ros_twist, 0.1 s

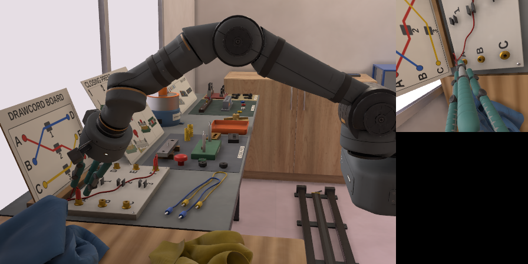R 750 99 76, 51 -32 -80, -81 -49 -32, 25. Base. Camera 297 1024 457, 18 -95 -25, -98 -19 0

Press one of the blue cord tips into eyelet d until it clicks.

twist: {linear: {x: 0.000, y: 0.000, z: 0.000}, angular: {x: 0.00, y: 0.00, z: 0.00}}
gripper: {position: 0.025}
cmd_vel: {linear: {x: 0.000, y: 0.000}, angular: {z: 0.00}}
